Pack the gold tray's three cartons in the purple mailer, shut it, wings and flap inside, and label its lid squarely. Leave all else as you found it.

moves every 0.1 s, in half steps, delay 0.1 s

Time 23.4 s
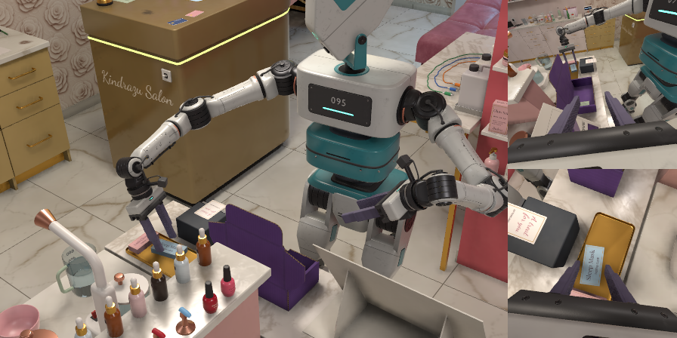C532 R423801624531594486457500410060e446726694 L553736571436558551563500578061e644735581

R503522497
R503512499
hold
R500502500
R500500500500500500483
R500500500
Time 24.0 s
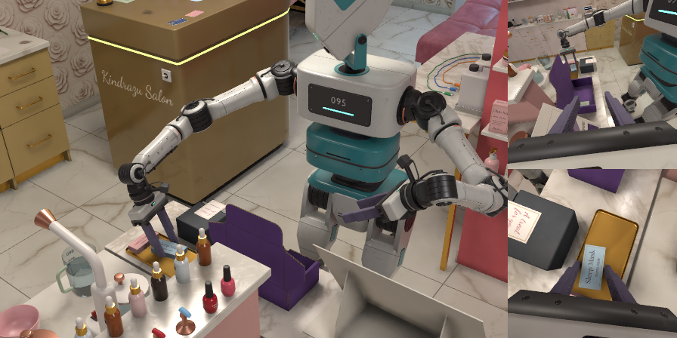C532 R424805623531594486457500410060e447728693 L553736571436558551563500578061e644735581

hold
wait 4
R500500500500500500494
hold
hold
R500478500
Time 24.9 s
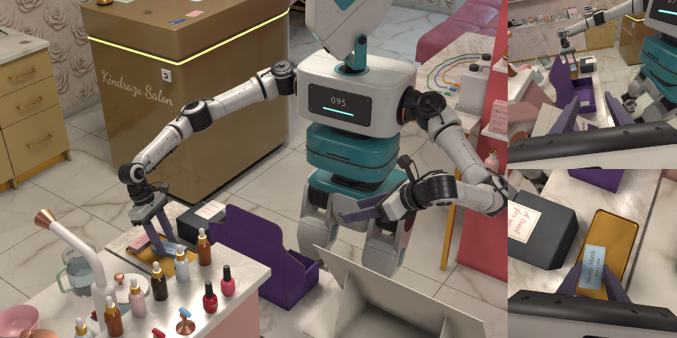C532 R424805623531594486457500410048e447728693 L553736571436558551563500578061e644735581

R500456500500502500500
R504434501500506500500
R508424501500514500500
R514426503500530500500
R523436506499544497500
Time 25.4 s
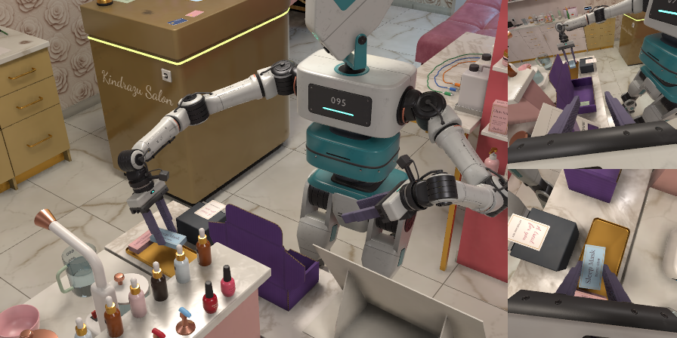C532 R425792623529594484452500412048e444723698 L553736571436558551563500578061e644735581

R531446507499554497500e485476571
R538456507501560498500
R545466506501562498500
R551476506501562498500
R555486507501564498500
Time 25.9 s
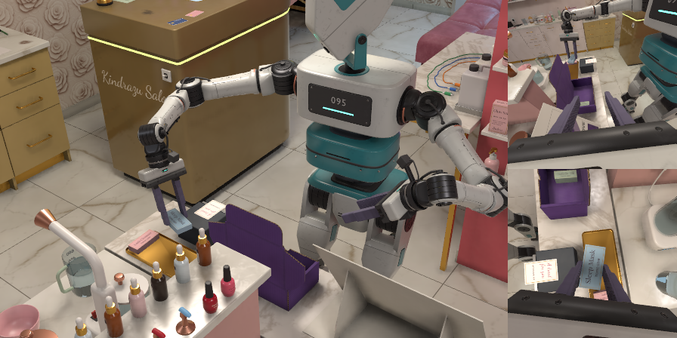C532 R432779625519594473419500442048e441718717 L553736571436557551563500578061e644735581

R557492506499564497500
R560496505499562497500
R563498504501562498500
R565500498501560498500
R565502490501554498500
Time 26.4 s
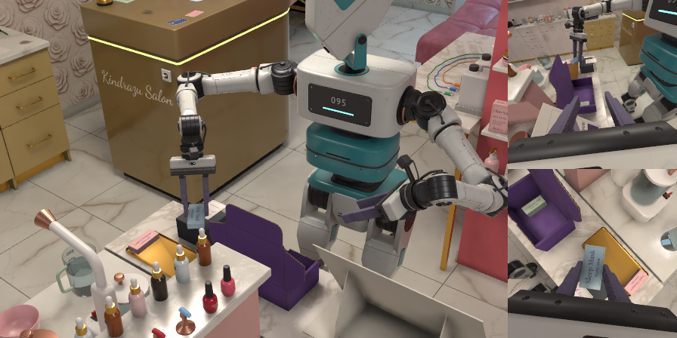C532 R449776626499594466400500503048e441717724 L553736571436558551563500578061e644735581

R567504480501548498500
R571504468500542500500
R575506451502534501500e512510396
R576508436500526500500e523510385
R577510428500522500500e534512383
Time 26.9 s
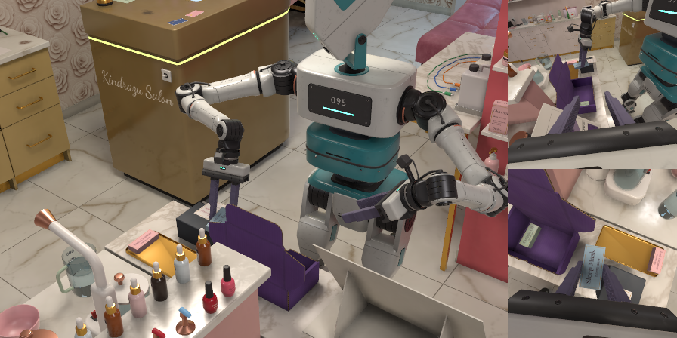C532 R468777619485594470410500544048e442720705 L553736571436558551563500578061e644735581

R579510429500520500500
R576508430498518499500
R567508437498516499500
R548508456498510499500
R529504474498506499500
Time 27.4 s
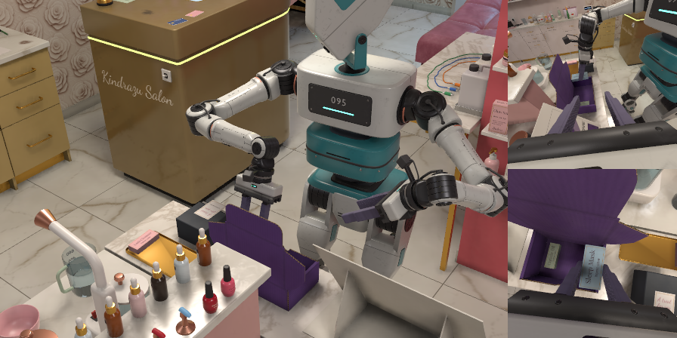C532 R487779601480594473419500559048e454723675 L553737571436558551563500578061e644735581

R510502489
R503500497
hold
hold
hold
R496516494
